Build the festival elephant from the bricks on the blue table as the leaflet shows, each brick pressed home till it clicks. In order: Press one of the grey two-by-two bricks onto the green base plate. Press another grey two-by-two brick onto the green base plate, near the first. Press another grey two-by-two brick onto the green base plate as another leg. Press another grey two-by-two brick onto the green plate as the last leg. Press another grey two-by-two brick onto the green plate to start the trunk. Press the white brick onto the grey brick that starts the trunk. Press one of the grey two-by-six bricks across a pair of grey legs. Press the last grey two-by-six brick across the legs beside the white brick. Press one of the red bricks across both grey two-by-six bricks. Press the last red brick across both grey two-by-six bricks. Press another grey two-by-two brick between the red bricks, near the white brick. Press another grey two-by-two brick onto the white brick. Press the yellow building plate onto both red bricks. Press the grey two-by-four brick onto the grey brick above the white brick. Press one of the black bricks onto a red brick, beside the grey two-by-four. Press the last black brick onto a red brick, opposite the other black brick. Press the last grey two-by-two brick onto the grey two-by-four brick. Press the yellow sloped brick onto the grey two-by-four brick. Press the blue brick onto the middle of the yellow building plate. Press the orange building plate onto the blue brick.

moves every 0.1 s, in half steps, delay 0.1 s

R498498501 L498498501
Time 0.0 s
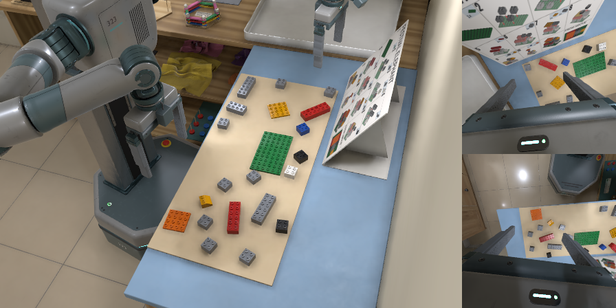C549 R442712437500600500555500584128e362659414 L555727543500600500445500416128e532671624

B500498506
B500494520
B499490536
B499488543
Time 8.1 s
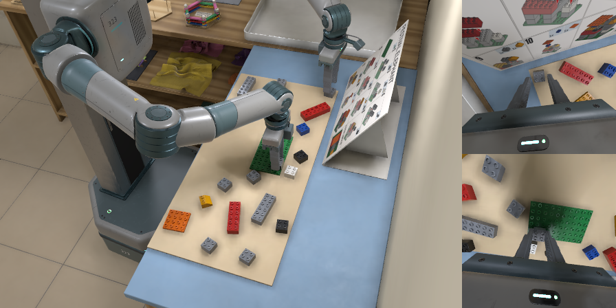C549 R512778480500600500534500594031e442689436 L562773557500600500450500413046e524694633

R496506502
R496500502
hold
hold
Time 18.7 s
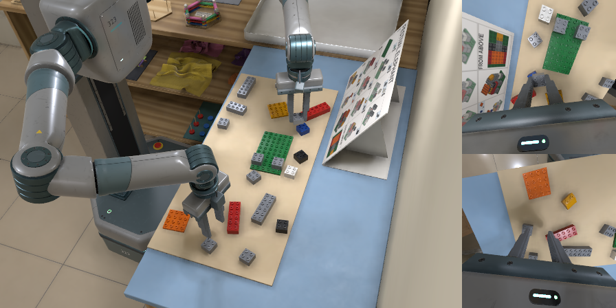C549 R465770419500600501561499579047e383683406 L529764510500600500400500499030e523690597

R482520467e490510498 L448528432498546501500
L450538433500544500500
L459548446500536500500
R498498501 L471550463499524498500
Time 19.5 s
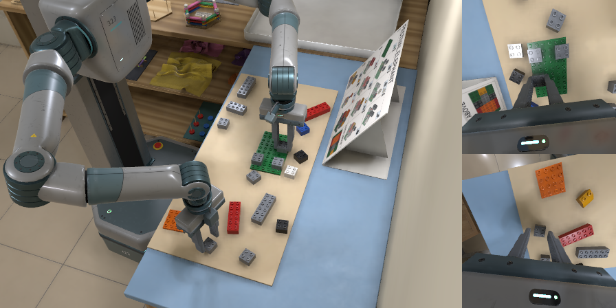C549 R461773412500600500563500578047e379684405 L518777494500600500406500534030e517697579

hold
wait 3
R500496504
hold
hold
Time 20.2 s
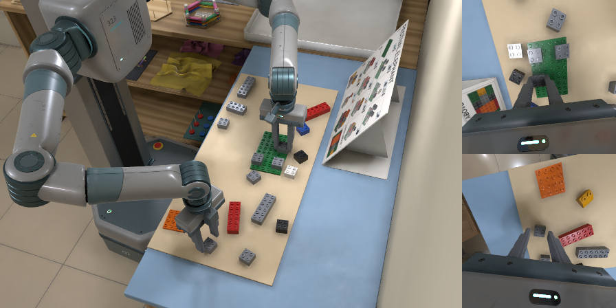C549 R461773413500600500563500578047e379684405 L518777494500600500406500534030e517698579

hold
L501500506
L502500508
hold
hold
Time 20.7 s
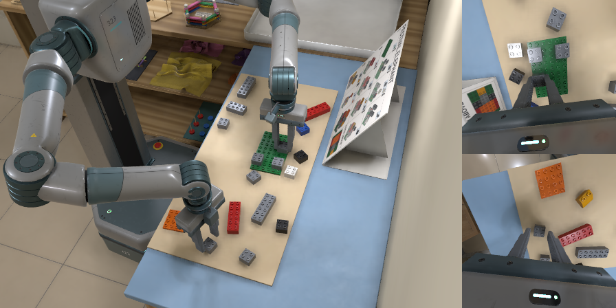C549 R461773413500600500563500578047e379684405 L518777495500600499406500534030e517698580

hold
R499498503 L499500503
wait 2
L499510503
L497518504
L497520504
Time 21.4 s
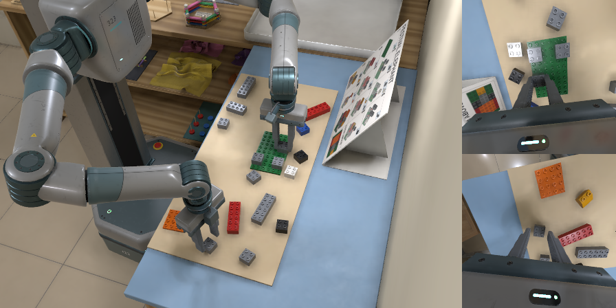C549 R461773413500600500563500578047e379684405 L518777495500600499406500533030e517698580

R501498502500502500500 L497516504
L497506504
L499500503
L499498503
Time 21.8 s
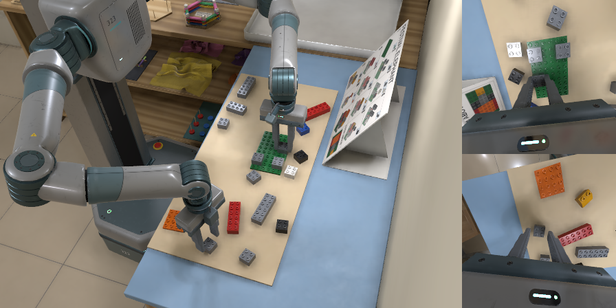C549 R462773413500600500564500577047e379684405 L518778495500600500406501533030e517699580

hold
hold
R497516504500498500500
R497534504
R497538504
